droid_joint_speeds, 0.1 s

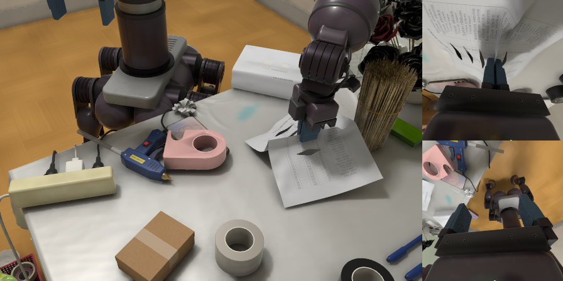R joints 110 32 -69 108 -87 94 -80, 523 87 299, 0 0 -100, 0 -100 0, 94. L joints 15 85 -11 98 80 -73 136, 534 561 85, 1 0 -100, 85 52 1, 2. Torso joints 154. Camera 1212 503 658, -72 -16 -68, -22 97 0

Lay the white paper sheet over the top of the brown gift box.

[0.00, -0.01, 0.00, -0.03, 0.00, 0.00, -0.02, 0.00, 0.17, 0.19, 0.12, 0.08, 0.23, -0.25, 0.08, 1.00, -0.002]
